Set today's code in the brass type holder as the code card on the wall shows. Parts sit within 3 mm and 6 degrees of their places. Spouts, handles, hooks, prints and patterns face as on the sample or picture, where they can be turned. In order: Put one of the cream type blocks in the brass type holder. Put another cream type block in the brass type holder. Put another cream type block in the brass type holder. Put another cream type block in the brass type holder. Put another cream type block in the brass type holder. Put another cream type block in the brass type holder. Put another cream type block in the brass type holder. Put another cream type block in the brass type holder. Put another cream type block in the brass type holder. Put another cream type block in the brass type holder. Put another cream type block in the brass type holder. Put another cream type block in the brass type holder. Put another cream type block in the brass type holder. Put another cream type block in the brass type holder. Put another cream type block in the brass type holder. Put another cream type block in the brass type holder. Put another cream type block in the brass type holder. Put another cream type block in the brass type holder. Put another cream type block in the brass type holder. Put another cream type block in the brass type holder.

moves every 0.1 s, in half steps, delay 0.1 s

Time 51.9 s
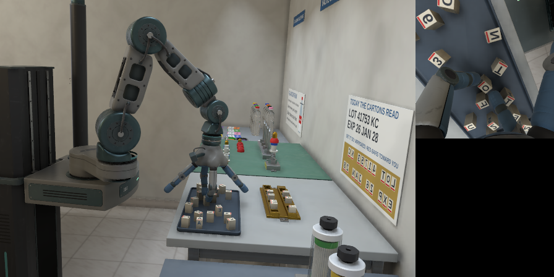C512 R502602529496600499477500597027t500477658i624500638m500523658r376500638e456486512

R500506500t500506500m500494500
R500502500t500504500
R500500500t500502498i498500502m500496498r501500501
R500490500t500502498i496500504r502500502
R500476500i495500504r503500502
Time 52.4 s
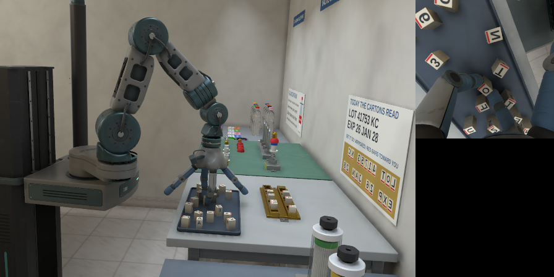C512 R503603529497600499477500597017t500483658i624500638m500518658r376500638e457487513

R500458500i498500502m500497498r503500502
R504446500500504500500i498500501r502500502
R523452497500520500500i497500502r504500503
R549468491500542500500
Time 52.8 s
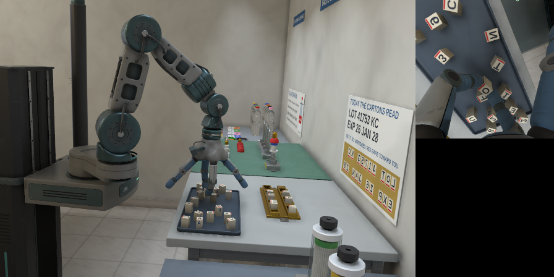C512 R503595529497600499478500598017t500482657i620500642m500518658r380500641e452485511

R585486486500570500500e556516505
R612498481500592500500
R623502478500604500500
R628502478500606500500
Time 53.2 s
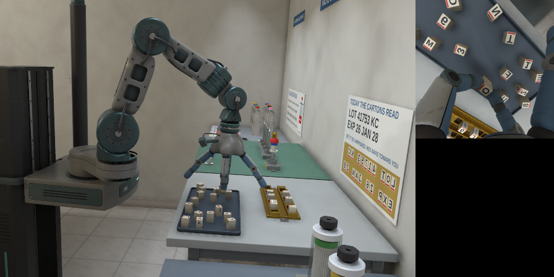C512 R519591526497600501524500597017t500482657i617500644m500518658r383500644e462488512

R628504478499606498500
R628506478499606498500
R627506480499606498500
R621508481499602498500
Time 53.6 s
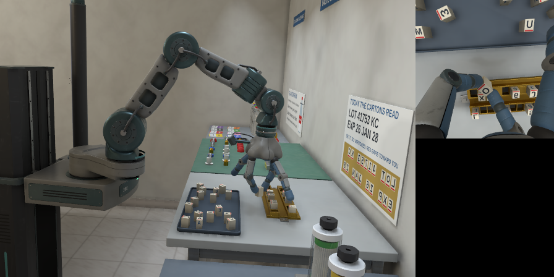C512 R545592522497600503585501552017t500482657i617500644m500518658r383500644e482496514

R593512484499580498500
R560512490498550496500
R529508496500524496500
hold
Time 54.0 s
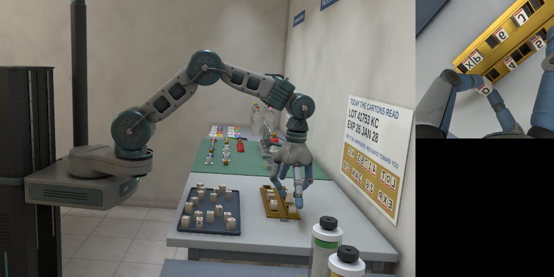C512 R565594518499600503600501497017t500482657i617500644m500518658r383500644e497506516

hold
hold
hold
hold
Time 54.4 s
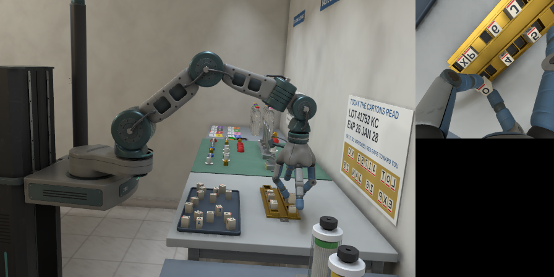C512 R566594518500600503600500493017t500482657i617500644m500518658r383500644e498506516

R501498502
hold
hold
hold
R499516498
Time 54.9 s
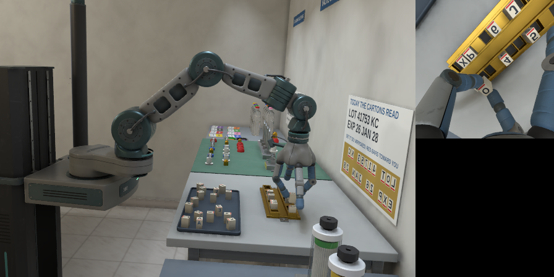C512 R567594518500600503600500493017t500482657i617500644m500518658r383500644e498506516

R499530498500498500500
R499532498
R498526501
R498520501
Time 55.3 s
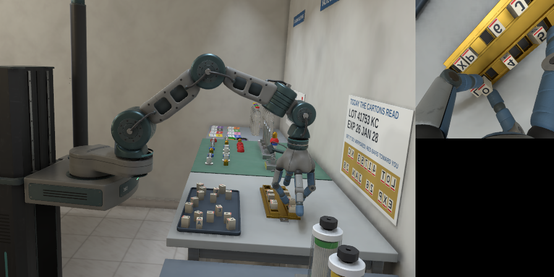C512 R566599518500600503600500494017t500482657i617500644m500518658r383500644e499507516

R500516500
R500510500
R500504500
hold
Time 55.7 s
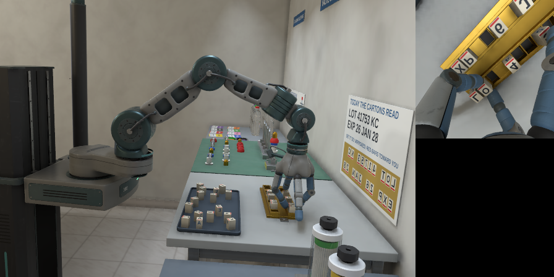C512 R566602518500600503600500494017t500482657i617500644m500518658r383500644e500509516

hold
Rt500501500m500498499
R500498500t500499500m500499500
Rt500498500m500502500
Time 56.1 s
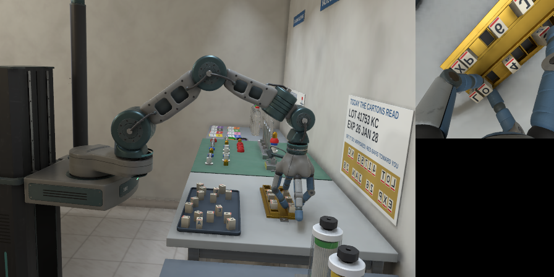C512 R566602518500600503600500494018t500482658i617500644m500519658r383500644e500509516

R500494500t500496500m500505500
R500476500m500504500
R496460500t500497500i502500499r498500499
R479462502500494500500i504500497r495500497
